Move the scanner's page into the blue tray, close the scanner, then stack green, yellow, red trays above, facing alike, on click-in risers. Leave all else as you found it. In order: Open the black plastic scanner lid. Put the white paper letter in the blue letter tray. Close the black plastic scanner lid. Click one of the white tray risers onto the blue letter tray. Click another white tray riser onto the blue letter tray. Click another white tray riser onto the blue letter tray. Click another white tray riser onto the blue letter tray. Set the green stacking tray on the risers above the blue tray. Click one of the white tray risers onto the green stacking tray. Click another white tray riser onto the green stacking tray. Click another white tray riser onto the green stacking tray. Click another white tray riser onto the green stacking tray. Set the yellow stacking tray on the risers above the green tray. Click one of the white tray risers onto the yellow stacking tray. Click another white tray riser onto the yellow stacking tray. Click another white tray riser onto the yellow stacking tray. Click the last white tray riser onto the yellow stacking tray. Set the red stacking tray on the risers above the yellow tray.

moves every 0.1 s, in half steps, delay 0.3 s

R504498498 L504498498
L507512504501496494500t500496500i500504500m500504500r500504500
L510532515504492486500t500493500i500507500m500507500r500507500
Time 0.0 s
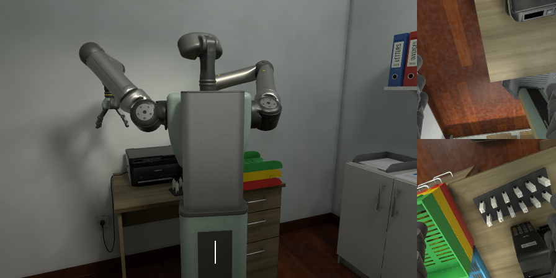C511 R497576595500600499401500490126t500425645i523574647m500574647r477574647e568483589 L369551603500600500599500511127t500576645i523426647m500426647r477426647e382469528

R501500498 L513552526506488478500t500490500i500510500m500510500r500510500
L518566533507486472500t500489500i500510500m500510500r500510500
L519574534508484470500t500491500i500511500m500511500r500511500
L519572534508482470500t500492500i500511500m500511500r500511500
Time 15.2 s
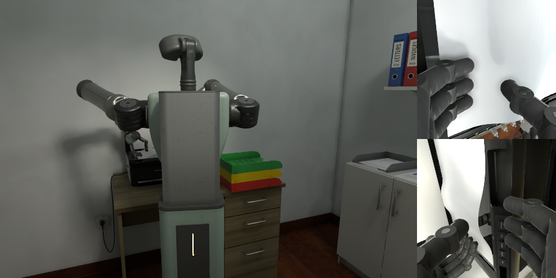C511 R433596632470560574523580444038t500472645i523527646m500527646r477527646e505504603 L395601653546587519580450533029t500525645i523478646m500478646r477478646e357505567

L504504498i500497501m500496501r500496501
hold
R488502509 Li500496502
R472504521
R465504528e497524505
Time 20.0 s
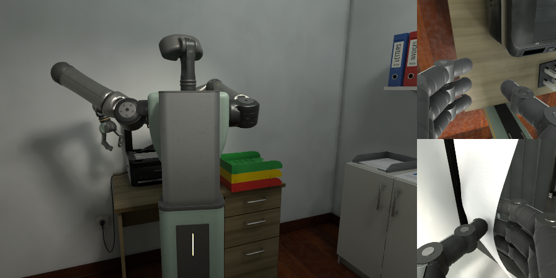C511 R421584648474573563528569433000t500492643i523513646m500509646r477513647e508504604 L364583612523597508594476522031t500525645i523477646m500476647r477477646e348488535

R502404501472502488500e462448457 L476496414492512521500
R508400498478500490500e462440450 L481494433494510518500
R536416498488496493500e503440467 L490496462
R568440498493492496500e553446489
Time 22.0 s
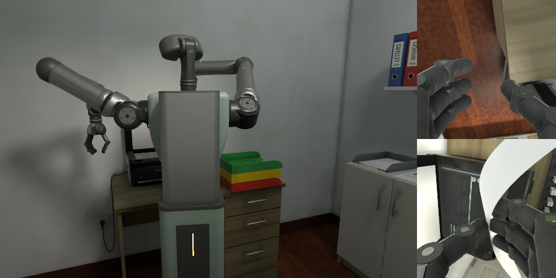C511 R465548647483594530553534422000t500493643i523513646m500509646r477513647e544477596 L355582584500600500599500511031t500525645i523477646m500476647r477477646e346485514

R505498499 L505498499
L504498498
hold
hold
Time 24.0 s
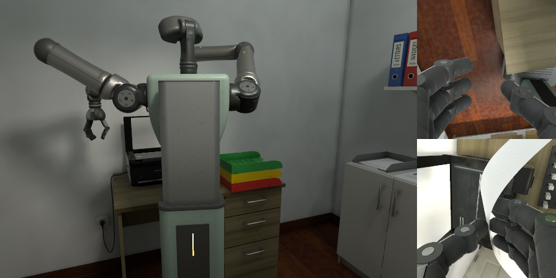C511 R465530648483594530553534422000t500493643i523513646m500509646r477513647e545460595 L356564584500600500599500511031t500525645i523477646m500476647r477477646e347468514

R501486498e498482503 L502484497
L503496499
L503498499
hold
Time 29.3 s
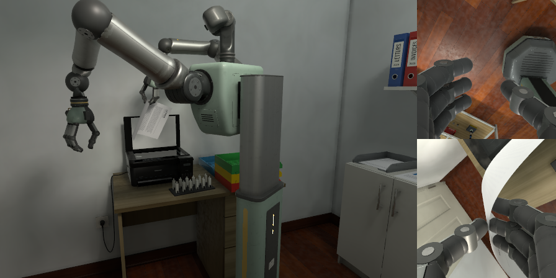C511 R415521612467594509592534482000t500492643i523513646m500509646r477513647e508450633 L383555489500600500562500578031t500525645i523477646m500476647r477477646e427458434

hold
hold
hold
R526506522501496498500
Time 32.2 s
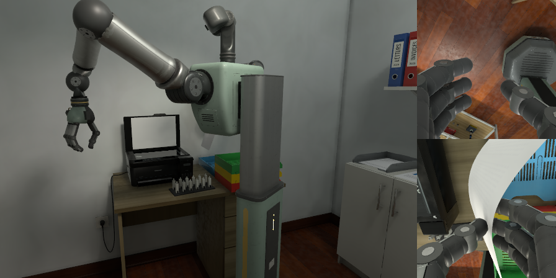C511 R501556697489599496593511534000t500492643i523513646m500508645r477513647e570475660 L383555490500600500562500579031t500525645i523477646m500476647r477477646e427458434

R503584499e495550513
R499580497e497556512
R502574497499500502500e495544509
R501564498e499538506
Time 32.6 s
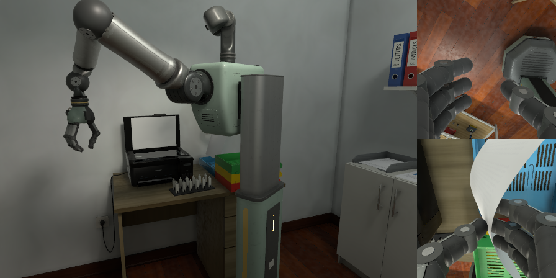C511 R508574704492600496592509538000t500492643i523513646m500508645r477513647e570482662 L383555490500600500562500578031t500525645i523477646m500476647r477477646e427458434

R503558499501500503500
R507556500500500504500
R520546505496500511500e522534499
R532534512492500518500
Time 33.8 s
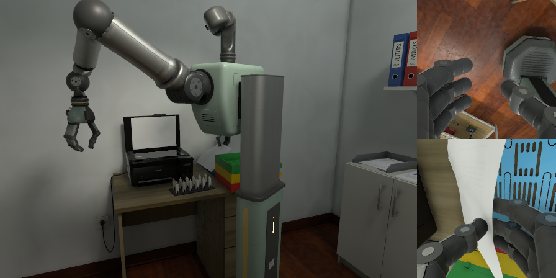C511 R521605709465593485586537535000t500492643i523513646m500508645r477513647e581503662 L384555490500600500562500579031t500525645i523477646m500476647r477477646e427459434

R540548514492500521500
R539554513494500518500
R533556510497500510500
R528554507
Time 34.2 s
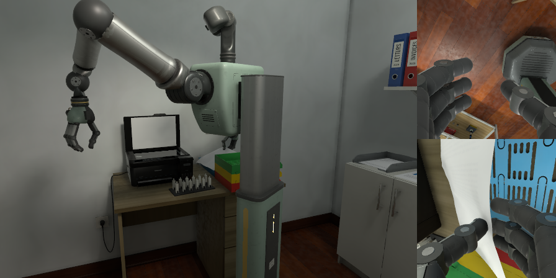C511 R529611712452585480579552532000t500492643i523513646m500508645r477513647e582508661 L384555490500600500562500579031t500525645i523477646m500476647r477477646e427459434

R522550506501502498500
R519544504502502497500
R511524502
hold
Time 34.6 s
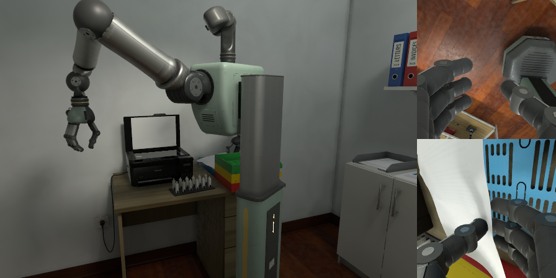C511 R537625716445581477574559531000t500492643i523513646m500508645r477513647e576519661 L384555490500600500562500579031t500525645i523477646m500476647r477477646e426459434

hold
R499498497501500498500
hold
hold
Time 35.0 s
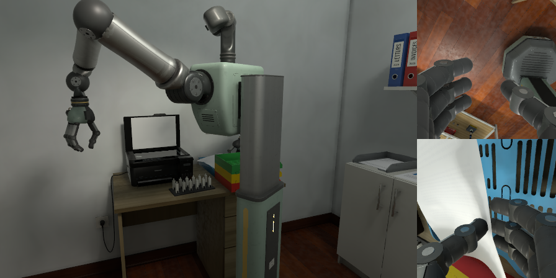C511 R539629716446581478575558531000t500492643i523513646m500509645r477513647e574525661 L384555490500600500562500578031t500525645i523477646m500476647r477477646e426459434

hold
hold
hold
R497496494
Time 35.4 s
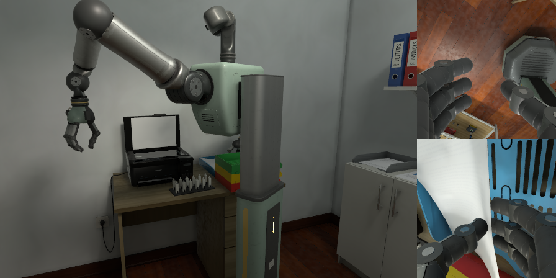C511 R539629716447582478576557531000t500492643i523513646m500508645r477513647e574524661 L384555490500600500562500578031t500525645i523477646m500476647r477477646e426459434

hold
hold
hold
hold
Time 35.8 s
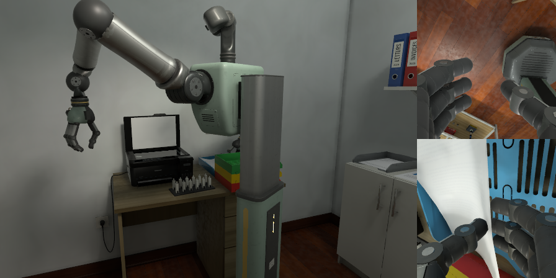C511 R538629716447582478576557531000t500492643i523513646m500508645r477513647e574524661 L384555490500600500562500579031t500525645i523477646m500476647r477477646e426459434

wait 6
Rt500490502i500501500m500507502r500502500
Rt500484502i500505500m500512502r500505500
Rt500482502i500507500m500515502r500507500
Rt500491501m500508500
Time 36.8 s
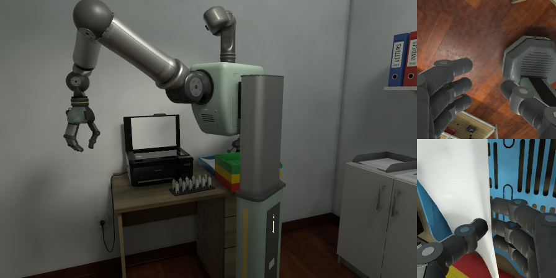C511 R538629716447582478576557531000t500492643i523513646m500508645r477513647e574524661 L384555490500600500562500578031t500525645i523477646m500476647r477477646e426459434

Rt500497500i500503500
Rm500499499
R504494500502500497500t500501500m500499500
R511486504504500493500
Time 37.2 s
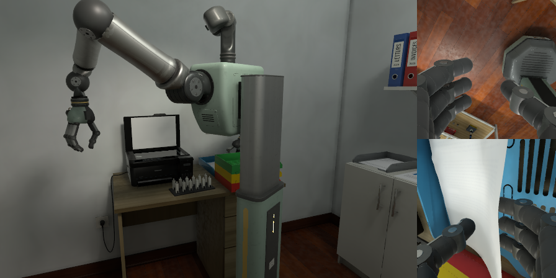C511 R538629716447582478576557531026t500477645i523519646m500521647r477519647e574524661 L384555490500600500562500578031t500525645i523477646m500476647r477477646e426459434

R517478507506500490500
R519476507505500487500
R520468505506500485500
R522454506507500483500
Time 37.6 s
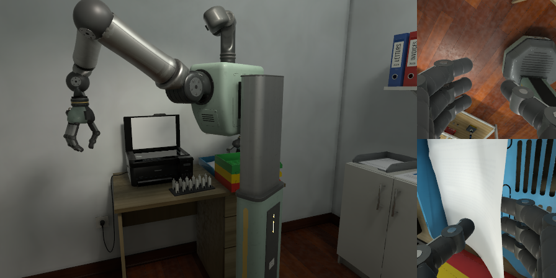C511 R539628716449583479577555532025t500478645i523520647m500520647r477520647e575522661 L384555490500600500562500579031t500525645i523477646m500476647r477477646e426459434

R521444508507500483500
R519442507506500485500
R512456503503498490500
R505478499
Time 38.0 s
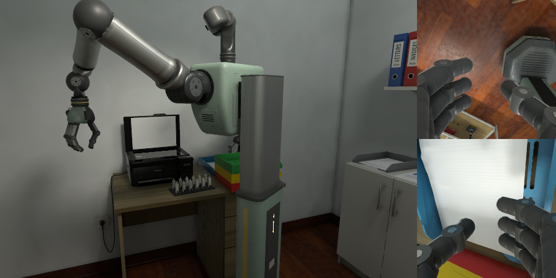C511 R544622718458589483583545534024t500478645i523520647m500520647r477520647e578513662 L384555490500600500562500578031t500525645i523477646m500476647r477477646e426459434

R501496498499500497500
hold
R501498498
Rt500498501i500505501m500503501r500504501
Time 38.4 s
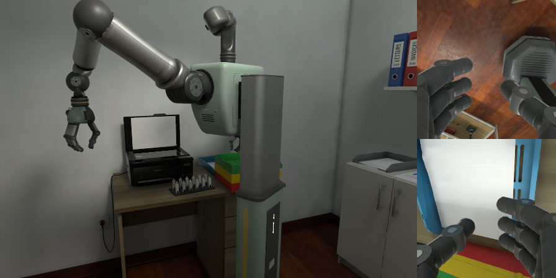C511 R546613719465592486585538536024t500478645i523520647m500520647r477520647e581507661 L384555490500600500562500578031t500525645i523477646m500476647r477477646e426459434

Rt500485504i500519503m500515504r500525504
Rt500469505i500547502m500535504r500553499
Rt500455501i500565490m500546500r500563490
Rt500458496i500557484m500539496r500552483
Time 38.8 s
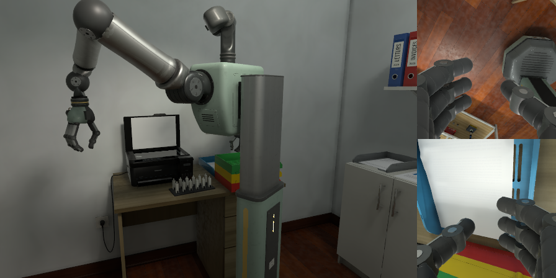C511 R546614719466593485586537535024t500478645i523520647m500520647r477520647e580507662 L384555490500600500562500578031t500525645i523477646m500476647r477477646e426458434

hold
Rt500484495i500517489r500514491
Rt500493497i500511491r500509493
Rr500507495
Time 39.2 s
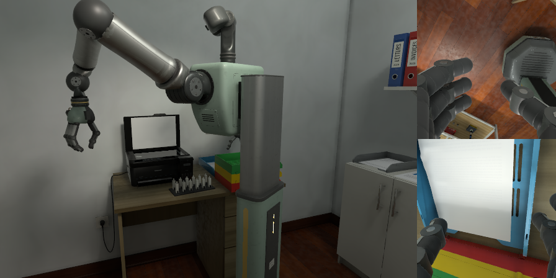C511 R546614719465593485586537535107t500439650i523582643m500564650r477583643e580507662 L384555490500600500562500578031t500525645i523477646m500476647r477477646e426459434

R487486495502504501500t500502499m500498499r500506495
R463466488502512504500t500506500m500494500r500504497
R441448482501522505500t500509500m500491500
R425434475503528506500t500510500m500490500
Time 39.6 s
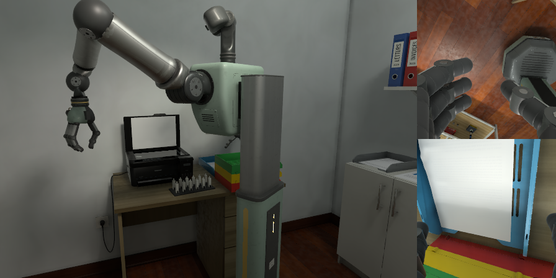C511 R546614719465593485586538535126t500426645i523600632m500573647r477597633e580507662 L384555490500600500562500579031t500525645i523477646m500476647r477477646e426459434

R418430473503528506500t500510500m500489500
R416428474502528508500t500508500m500489500
R413428475502530508500t500506500m500489500
R413430475502530508500t500506500m500489500
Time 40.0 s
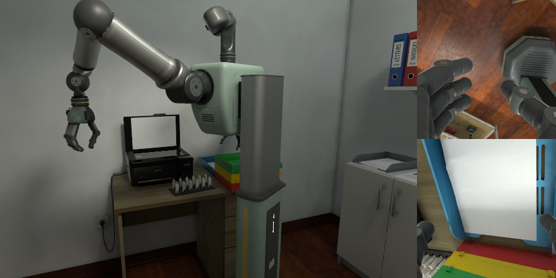C511 R537606717462592491588539525115t500432645i523602629m500565647r477603629e589504658 L384555490500600500562500579031t500525645i523477646m500476647r477477646e426459434

R416430474502530508500t500506500m500489500
R416430474502530508500t500507499m500489499
R414430473502530508500t500508499m500489499
R416430474502528508500t500509500m500495500
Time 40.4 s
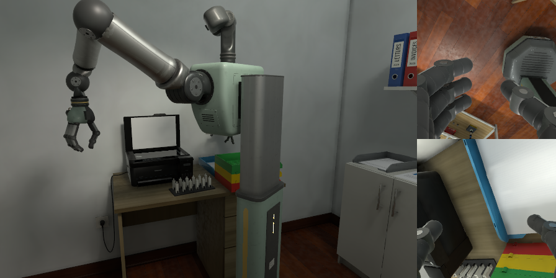C511 R515589711456590504590544504091t500442646i523603629m500550647r477603629e595503655 L384555490500600500562500579031t500525645i523477646m500476647r477477646e426458434

R416430474503528506500t500509500m500495500
R414430473503530506500t500509500
R414430473502530508500t500509500m500498500e446468522
R414430473502530508500t500498500m500497500e437460521
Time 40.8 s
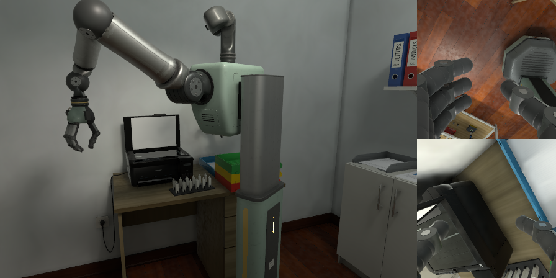C511 R497574707453587516586549485071t500450645i523603629m500539646r477603629e593500657 L384555490500600500562500578031t500525645i523477646m500476647r477477646e426458434

R416432474502530508500t500503500i500498502m500490499r500497503
R416432474503530506500i500500501m500500501r500499500
R414438473503530506500t500505500m500502501
R409448473502530508500r500501499
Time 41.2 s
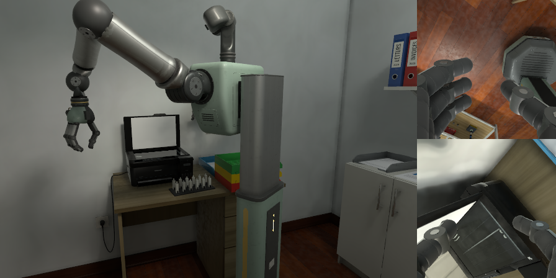C511 R478560702454584528578554468060t500458645i523603629m500536646r477603629e582494661 L383555490500600500562500578031t500525645i523477646m500476647r477477646e426458434

R405460473502532508500m500502500r500504496
R403476472502534508500r500504496
R403484472504534509500r500504496e366468484
R403488472505534507500e361470473
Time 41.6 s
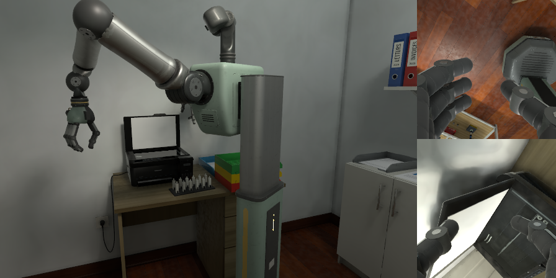C511 R458546697457581540566558453057t500461645i523602629m500535647r477599632e562485664 L383555490500600500562500578031t500525645i523477646m500476647r477477646e427459434

R403488472504534509500e361476461
R406490471502534508500e364472444
R411494483503530506500e372466430
R422502508503522506500e393488438
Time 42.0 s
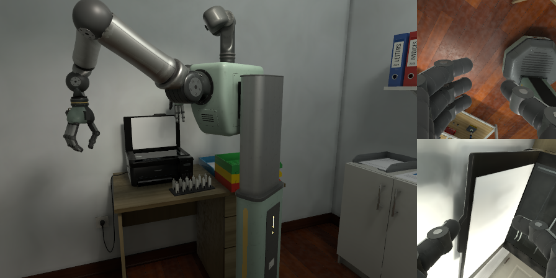C511 R437542691464578552549563440056t500462645i523602629m500535647r477600632e534478661 L383555490500600500562500578031t500525645i523477646m500476647r477477646e427458434

R445518526502514504500
R472538537501506503500
R491548532
R500552516
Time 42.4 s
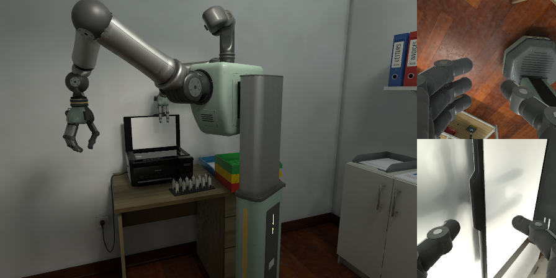C511 R419541688472575560533566433056t500462645i523602629m500535647r477600632e508473648 L383555489500600500562500578031t500525645i523477646m500476647r477477646e427458433

R503540502
R504518498
hold
R503498499
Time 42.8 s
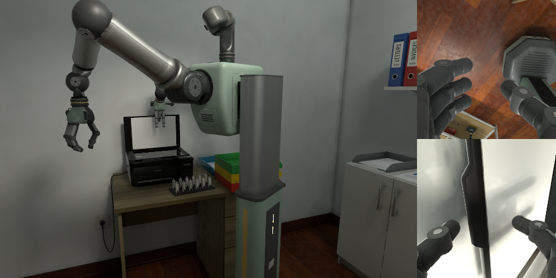C511 R412551695474575561529567431056t500462645i523602629m500535647r477600632e503480646 L383555490500600500562500578031t500525645i523477646m500476647r477477646e427458433

hold
hold
hold
R506500501
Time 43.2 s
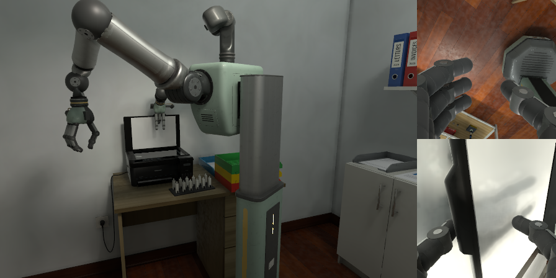C511 R412554694474574562529567432056t500462645i523602629m500535647r477600632e502481647 L383555489500600500562500579031t500525645i523477646m500476647r477477646e427459433

R508500502
hold
hold
hold
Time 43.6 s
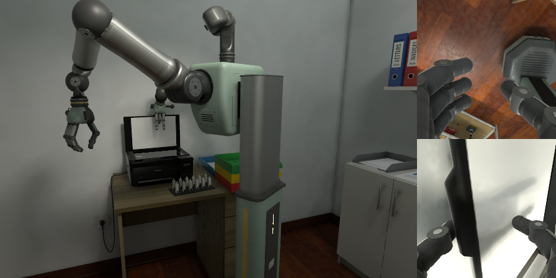C511 R412554695474574561529567432056t500462645i523602629m500535647r477600632e503481647 L383555489500600500562500578031t500525645i523477646m500476647r477477646e427458433

R516498472t500504500m500496500r500503497
R530498441t500505500m500495500
R538504418t500500499m500495500
R542512411t500501499m500498499r500503497e504490500
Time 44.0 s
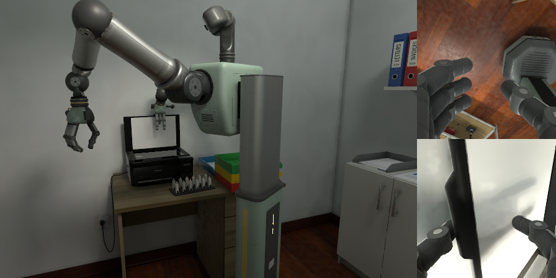C511 R413554695474574561529567432056t500462645i523602629m500535647r477600632e503481647 L383555489500600500562500579031t500525645i523477646m500476647r477477646e427458433

R541524410t500504499i500498501m500494498r500502498e494482490
R539534416t500511498i500495504m500486496r500499501e484474479
R537550420t500515497i500494505m500481495r500496503e477490480
R535560428t500514497i500494505m500483495r500495504e469500477
